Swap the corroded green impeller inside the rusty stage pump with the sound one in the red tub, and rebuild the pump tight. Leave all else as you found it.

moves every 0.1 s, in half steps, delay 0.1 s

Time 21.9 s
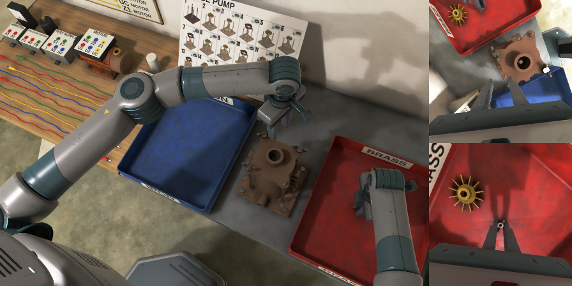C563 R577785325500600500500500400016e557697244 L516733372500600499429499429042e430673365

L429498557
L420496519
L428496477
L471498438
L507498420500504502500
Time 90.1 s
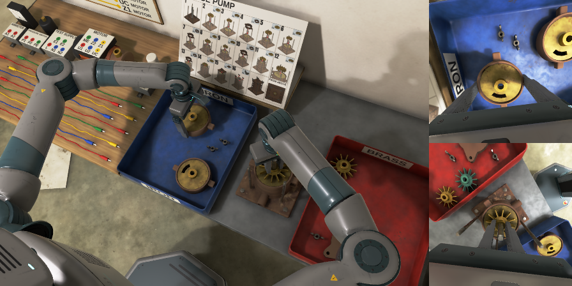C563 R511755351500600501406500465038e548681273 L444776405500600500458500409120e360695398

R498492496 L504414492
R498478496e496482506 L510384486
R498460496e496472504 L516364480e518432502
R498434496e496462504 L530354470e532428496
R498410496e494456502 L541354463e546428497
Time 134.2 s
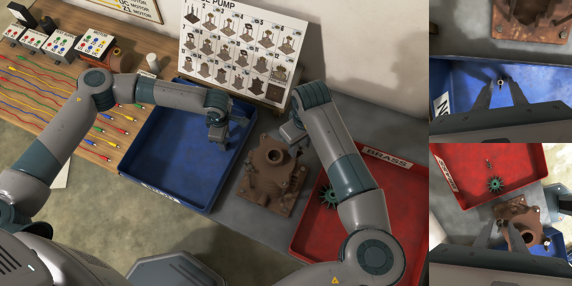C563 R529736357500600500417500444042e547672273 L471786387500600500478500402042e387701392

R491486556e465490558
R509494568
R535496559
R560498523
R574498485
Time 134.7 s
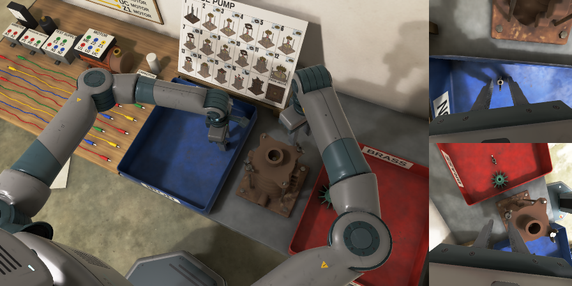C563 R531734366499600499417499444042e542670282 L471786387500600500478500402042e387701392

R563498445
R541498421
R501498420
R463498435
R432498473
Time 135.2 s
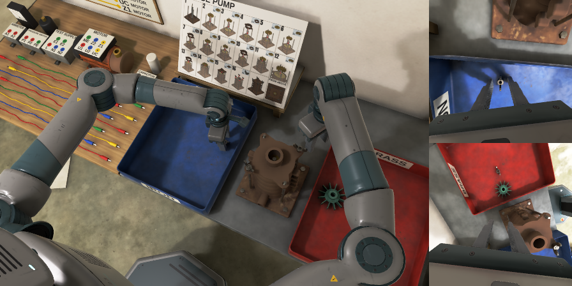C563 R541734358500600500417500444041e547670272 L471786387500600500478500402042e387701392

R420498511
R431498549
R455500573
R495500576
R533500560
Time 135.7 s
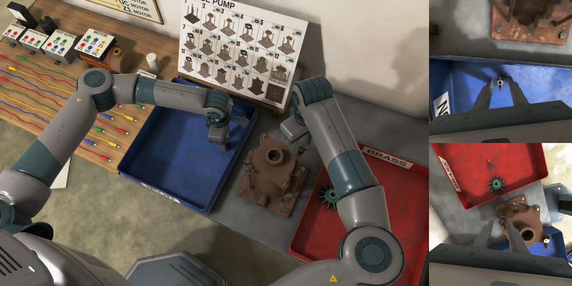C563 R529734360500600500417500444042e545670276 L471786387500600500478500402042e387701392

R562498523
R574498485
R563498447
R539498423
R501498420e535494434
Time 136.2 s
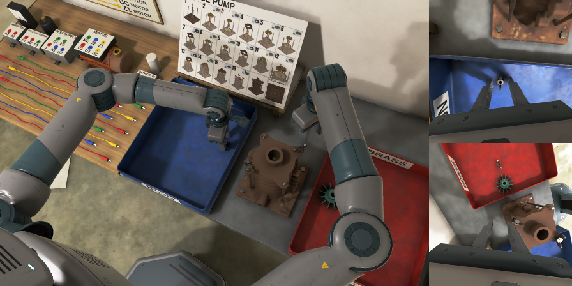C563 R539734365499600500417499444042e544671279 L471786387500600500478500402042e387701392

R463498435
R434498471
R420498509
R431498549
R455498573
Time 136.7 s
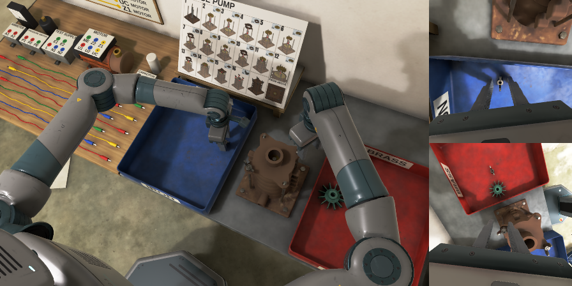C563 R534734355500600501417501444041e548670270 L471786387500600500478500402042e387701392

R495498578
R531500562
R562498525
R574498485
R563498447
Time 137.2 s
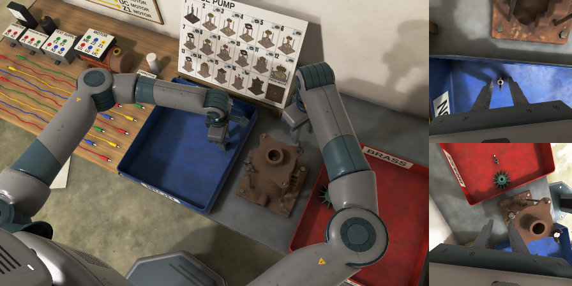C563 R533734367500600499417499444042e542671282 L471786387500600500478500402042e387701392

R539498421
R501498420
R463498433
R434498473
R422498511
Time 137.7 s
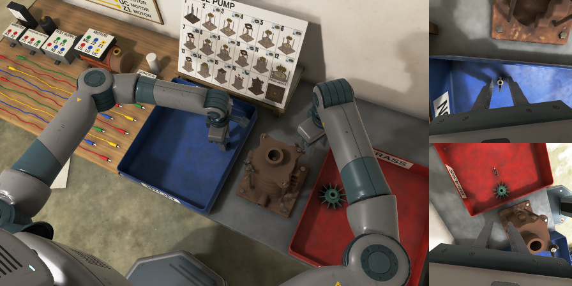C563 R539734356500600501417500444041e548671270 L471786387500600500478500402042e387701392

R431498549
R455498573
R495498576
R533500562
R562500523
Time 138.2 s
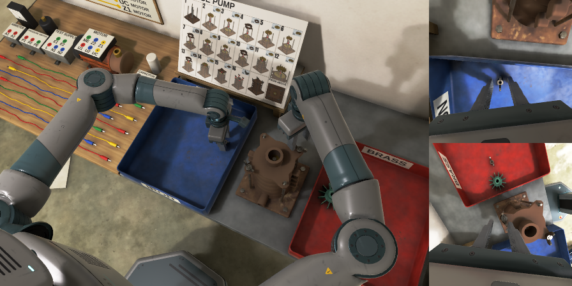C563 R529734363500600500417500444042e543671279 L471786387500600500478500402042e388701392

R574498485e508500488
R563498447
R539498423
R499498420
R465498433
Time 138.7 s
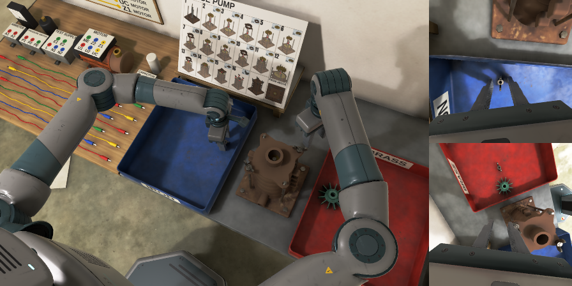C563 R541735362500600500417500444042e545671276 L471786387500600500478500402042e387701392

R438498473
R430498511
R441498535
R459498537498492500500
R472498520500456502500
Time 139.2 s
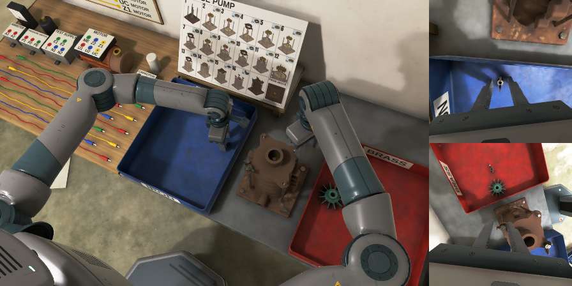C563 R533735356501600500417501444041e547670272 L471786387500600500478500402042e388701392

R482500500502424502500
R488500492502428502500
R494500488502454500500
hold
hold
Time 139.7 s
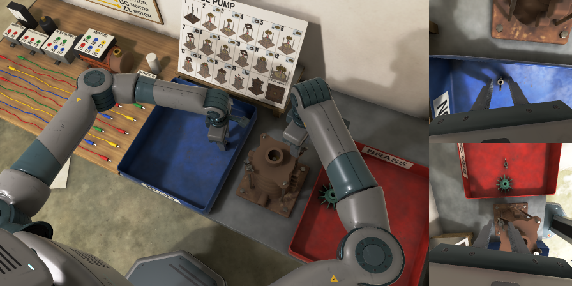C563 R529735358500600500442500419042e547672274 L471786387500600500479500402042e387701392

hold
hold
R498496500500500500460
R498496498500500500460
R498496498500500500469
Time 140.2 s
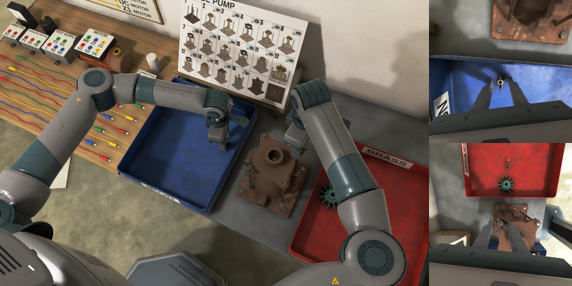C563 R529735357500600500444501417031e547672273 L471786387500600500478500402042e387701392

R498498498500508500500
R498498498500540500500
R498498498500570500500e496492506
R498498498500568500500
hold
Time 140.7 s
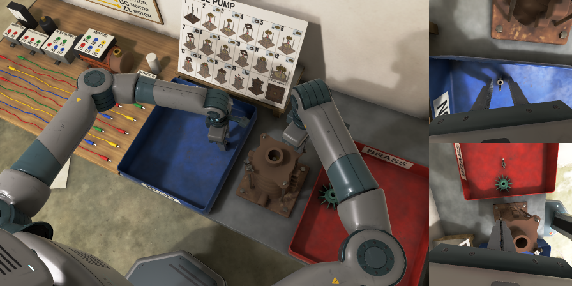C563 R529735357500600500432500426004e547671273 L471786387500600500478500402042e387701392

hold
hold
hold
hold
R498496498500506500537 L498498498500502500460
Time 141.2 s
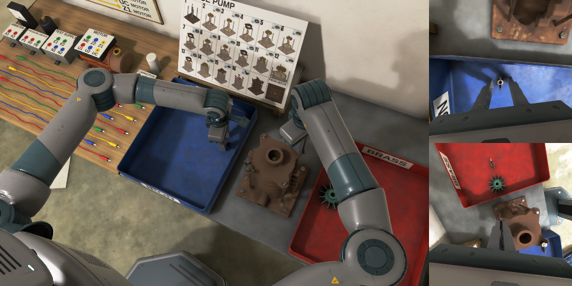C563 R529735357500600500421501439005e547670273 L471786387500600500478500402042e387701392

L498498498500502500460
R498494498 L498498498500500500460
R498492498 L498498500500500500483
R498484498
R502472496500498500500 L498494500
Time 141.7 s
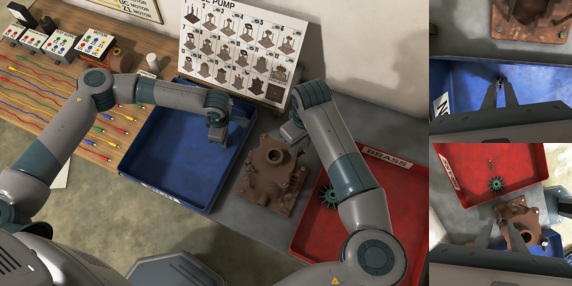C563 R530735357500600500419501441042e547670273 L471786387500600500478500402017e388701392

R526462478500492500500 L498478498
R559460455500484500500 L498454498502498500500
R597472429500474500500 L500418496502494500500e500452506
R625490410500462500500 L504386494500492500500e506432506
R641516398500454500500 L508358492500488500500
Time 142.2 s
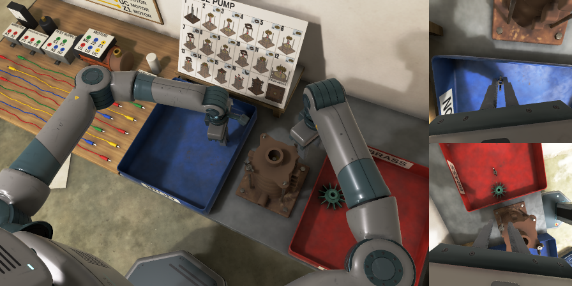C563 R537729352500600500424500435042e550668267 L471780387500600501479501402017e387698392

R644540396500448500500 L512342490500486500500
R633572404498444500500 L518336486500484500500
R619600414498442498500 L526334480500482502500
R597630429498442498500e517562446 L540340475498480502500e552412475
R577650443500444498500e511566462 L556346467498480502500e571412463
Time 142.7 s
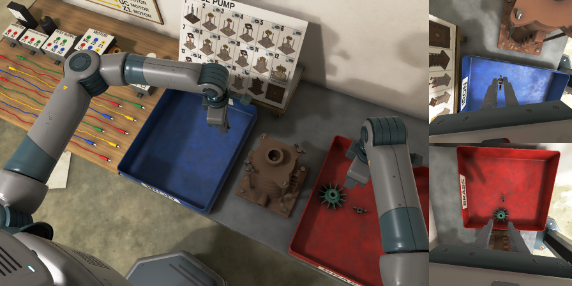C563 R565738333499600500451500413042e557675247 L475750385501600501489501401017e389681392

R553656461500452498500 L581366453500482500500e591422449
R534652472500460498500 L599390441500484500500e609438436
R516626484500472498500 L611428436500486500500e619462426
R506598490500482498500 L611464436500488498500e617482424
R500562496 L591496447502492498500
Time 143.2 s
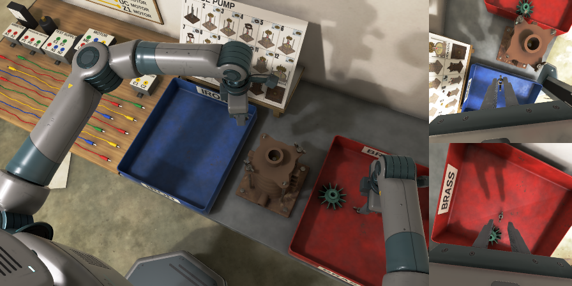C563 R577770324500600500482500402042e558689242 L494724375499600500502500400017e411665380

R498532500 L563512463502494498500
R496512500 L534516478
R496502500 L514514490
hold
hold
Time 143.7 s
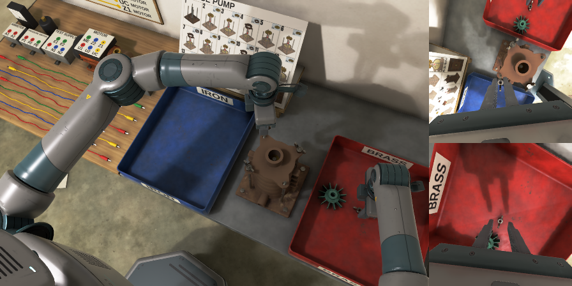C563 R577777324500600500485500401042e558692242 L504726369500600500505500400017e419666374

hold
hold
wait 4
R496496500 L494498500
hold
hold
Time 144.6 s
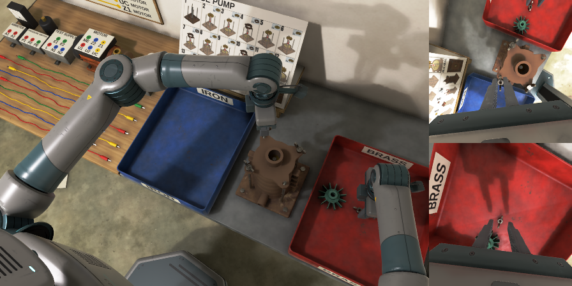C563 R577777324500600500485500401042e558692242 L505727369500600500505500400017e419667374

hold
hold
R498516500 L498514500
R498536502 L498530500
R498548500500500502500 L498542500
R498548500 L498540500
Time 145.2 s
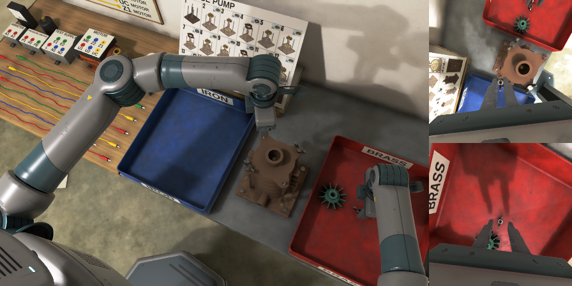C563 R577779324500600500485500401042e558693243 L504729369500600500505500400017e419668374

R498532500 L498532500500500498500
R496518498 L496524500
L496518500
L496514500500506500500
L496510500500538500500
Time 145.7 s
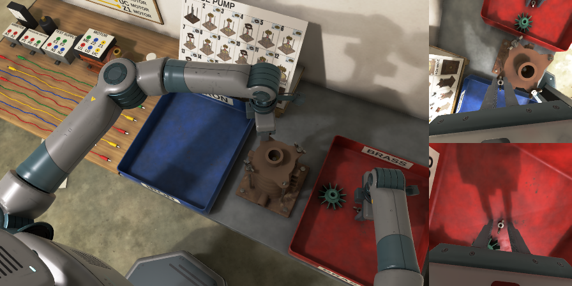C563 R577786325499600500485500401042e557696244 L505736369501600500505500400017e419672375

L496504500500576500500e506506496
L496500500500604500500
L496500500502618500500
L496500500502624500500
L494500500502620500500e508504496
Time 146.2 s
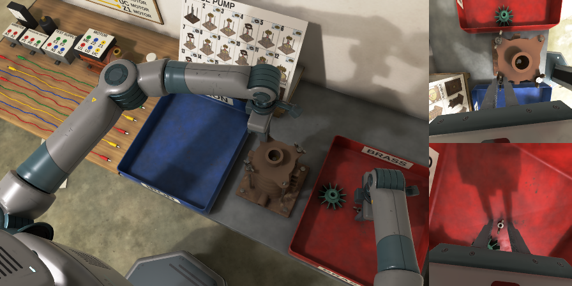C563 R577786325499600500485500401042e557696244 L505737369500600500458500409017e419673375

L494500500502588500500
hold
hold
hold
L494500498500502500500
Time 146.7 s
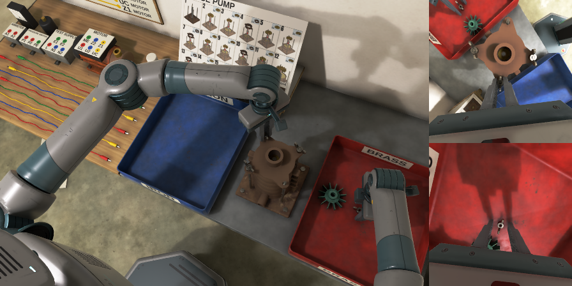C563 R577786325499600500485500401042e557696244 L505737369501600500417501444017e419673375

hold
L494500498500500500525
hold
L496498500
L498494500
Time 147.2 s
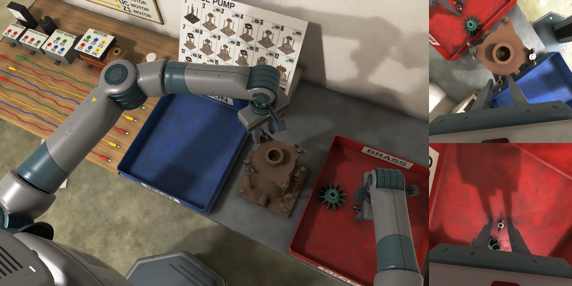C563 R577786325499600500485500401042e557696244 L505737369500600500416500445042e419674376

L498492500
L498484498
L496476504
L490476528
L489484556
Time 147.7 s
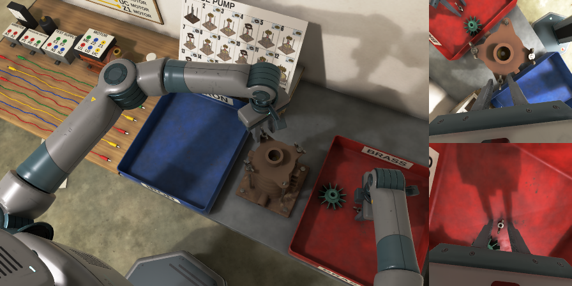C563 R577786325499600500485500401042e557696244 L505735369500600500416500445042e419673375

L509492568
L535498559
L562500521
L572500483
L559498445
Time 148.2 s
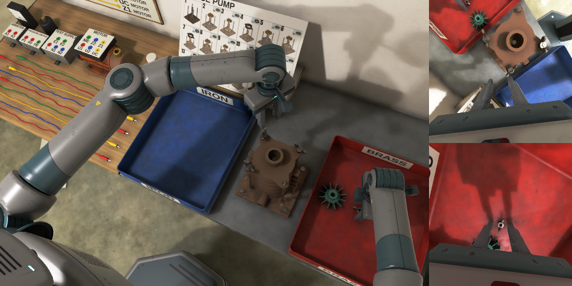C563 R577786325499600500485500401042e557696244 L510734379500600499416500445042e424673372

L535498422e539498461
L495498422e500496502
L459498437e468498534
L430498475e443500555
L420498509e437502559
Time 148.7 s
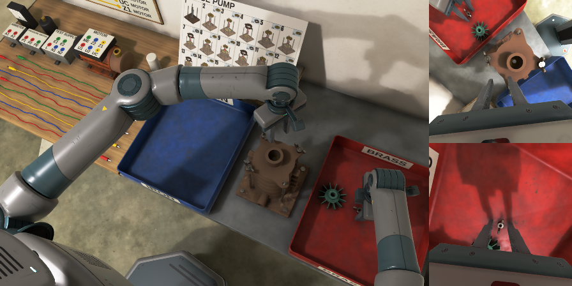C563 R577786325499600500485500401042e557696244 L513734367500600501416501445041e428672367

L433498549e445506547
L457498573e472506526
L497500578e512504492
R498498500 L533500562e547506461
L562498525
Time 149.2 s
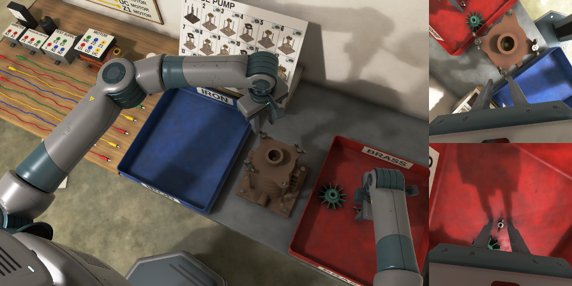C563 R577786325499600500485500401042e557696244 L505734377501600500416500445042e419672376

L572498485
L559498445
L533498420
L495498420
L459498435e468496534
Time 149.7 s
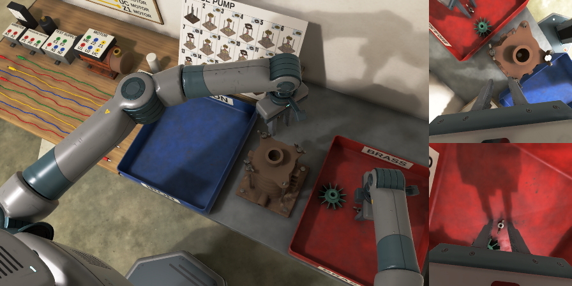C563 R577786325499600500485500401042e557696244 L516734371500600500416500445041e431673365

L430500475
L420500511
L431498549
L457498573
L497498576
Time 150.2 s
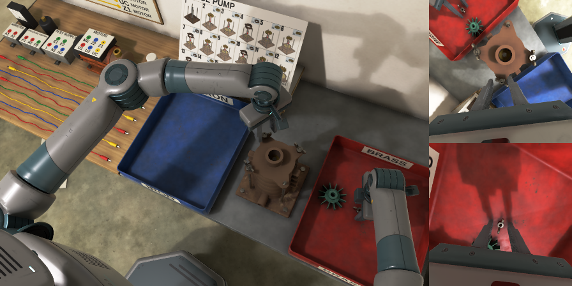C563 R577786325499600500485500401042e557696244 L505734370501600501416501445042e420672375

L535500561
L562500523
L572498485
L559498447
L533498422e537496463
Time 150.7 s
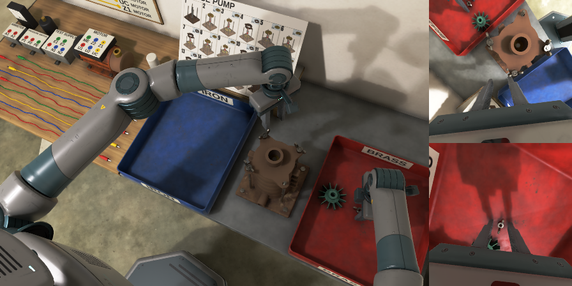C563 R577786325499600500485500401042e557696244 L513734377500600499416499445042e427673368

L495498420
L459498437
L430498475
L420498511
L433498549
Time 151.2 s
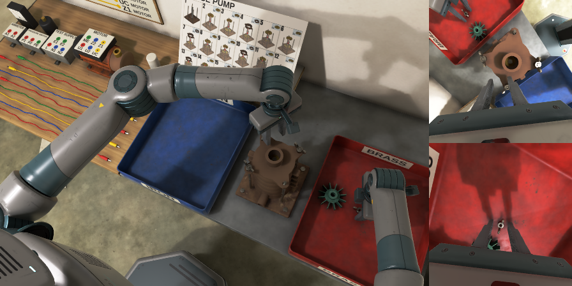C563 R577786325499600500485500401042e557696244 L510734366501600501416501445041e426672370

L457500573
L497500576
L533500560
L562498525
L572498487e585496419
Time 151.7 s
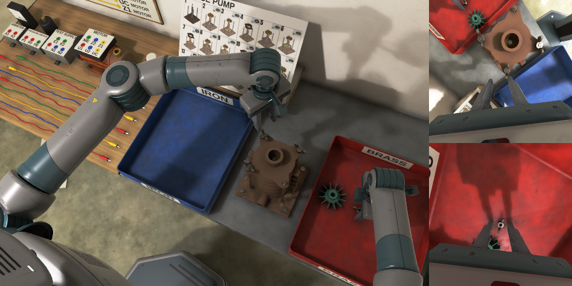C563 R577786325499600500485500401042e557696244 L507735378500600499416500445042e420674374

L559498447
L533496424
L495498420
L459498437
L434498477
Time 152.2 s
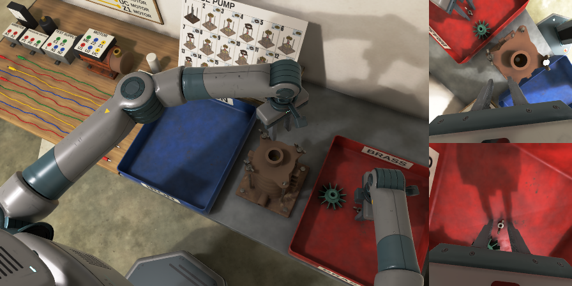C563 R577786325499600500485500401042e557696244 L516735368500600501416501445041e430673365

L428498511
L443498535
L463498537498492502500
L480500516498458502500e496496504
L488500492498424502500
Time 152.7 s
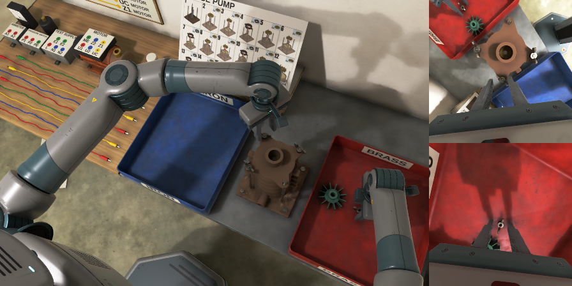C563 R577786325499600500485500401042e557696244 L505735371501600500418501443042e420674375

L494500480500428500500
L494498484500454500500
hold
hold
L496498500500498500500
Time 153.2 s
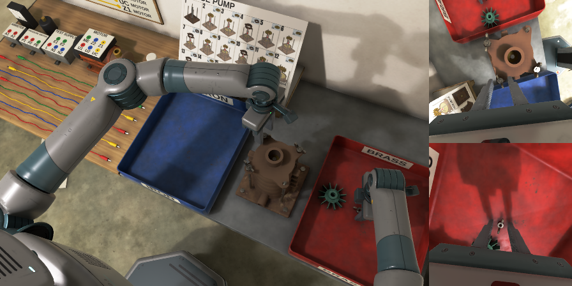C563 R577786325499600500485500401042e557696244 L505735369501600500443500418042e419672375

hold
hold
L498498498500500500460
L496496498500500500460
L496496498500500500469
L496498498500506500500
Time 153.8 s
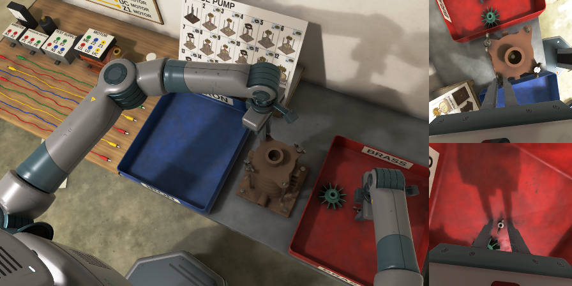C563 R577786325499600500485500401042e557696244 L505735369500600500443500418004e419672375

L496498498500538500500
L496498498500570500500
L496498498500568500500
hold
hold
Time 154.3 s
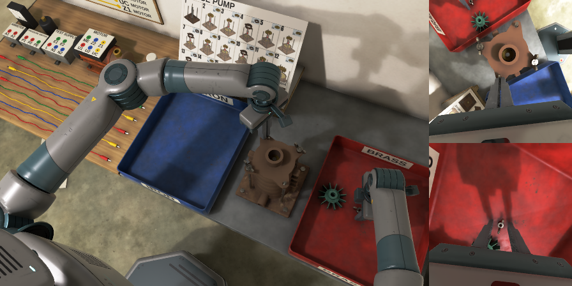C563 R577786325499600500485500401042e557696244 L505735369501600500424500435004e419673375

hold
hold
hold
R498496500500500498460 L496496498500502500538
R498496500500500498460
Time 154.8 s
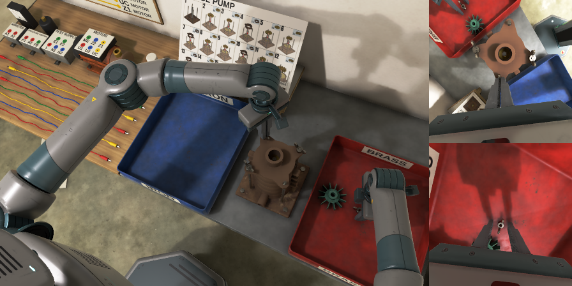C563 R577786325499600500485500401042e557696244 L505735369501600500419501441004e419673375

R496496500502500500462
L496492500
R498498498500500500500 L496482500
R498494498 L494466500e504478494
R498482498 L476444504
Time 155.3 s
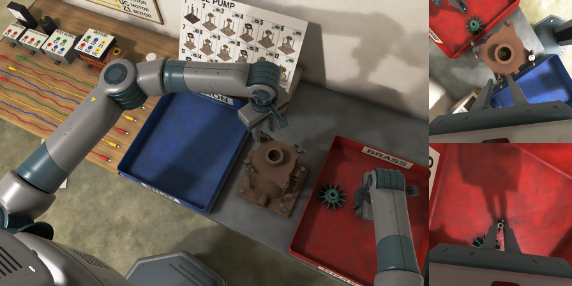C563 R577786325500600500485500401017e557696244 L505734369500600500419500442042e419673375

R496462500 L454426509
R494430500500498500500 L414426517
R490398502500496500500 L380442524
R484370502500494500500 L356464530e377484568
R478352502500492500500 L344480532e363494568
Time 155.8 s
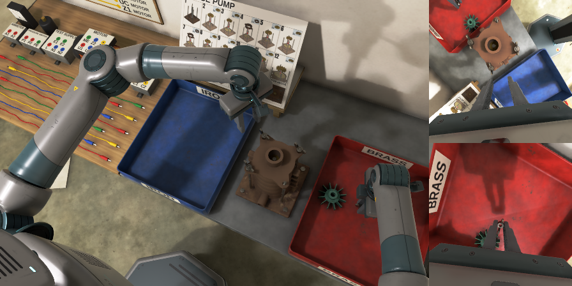C563 R576775325500600501486501401017e558692243 L492721372501600501419501442042e409666381

R468346502500490500500 L340492532e357502562
R458346501498490500500 L340496532e355506554
R442350505498488500500 L346502532
R424358509498488500500 L356506530
R404370511500488500500 L384518522
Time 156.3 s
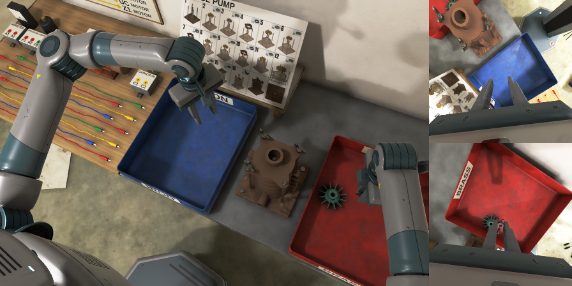C563 R569745326500600501493501400017e558679240 L461720378502600501419502442042e380665394

R388386512500488500500e490442526 L418524515
R372408514498488500500e490454530 L452522507
R360430516498488500500e487462540
R348456518498490500500e485470552
R344474518500490502500e483476558
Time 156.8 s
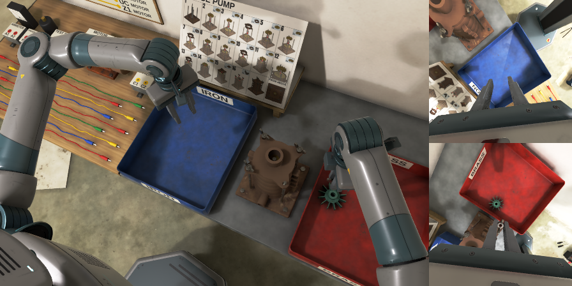C563 R545725329501600500501500400017e557669244 L448724381501600500419501442042e365669397

R354490518500492502500
R372504514500494502500 L496498500
R404514511
R436518507
R464516503
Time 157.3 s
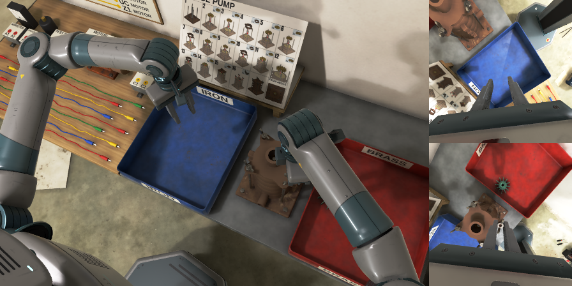C563 R520724332501600500505500400017e554665254 L448724381501600500419500442042e365669397

R482512500
R492508498
hold
hold
hold
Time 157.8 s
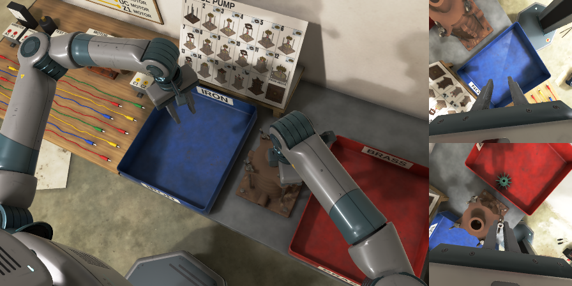C563 R517727332501600500506500400017e553667256 L448724381500600500419500442042e365669397

hold
hold
L500498498
R500498498
hold
L500500498
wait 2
L498498498
hold
R498506498
R498522500
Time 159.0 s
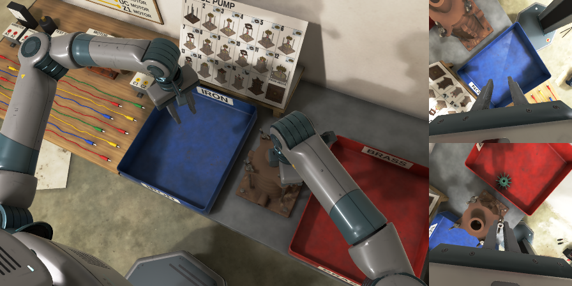C563 R517727332501600500506500400017e553667256 L448724381500600500419500442042e365669397

R498536500500500502500
R498540500
R498538498
R498528498
R498522498
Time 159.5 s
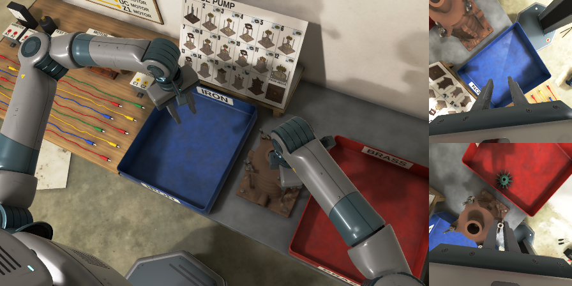C563 R517734332500600500506500400017e554670256 L448724381500600500419500442042e365669397

R498516500
R498512500500520500500
R498506500500556500500e498494504
R498500500500590500500
R498500500500612500500
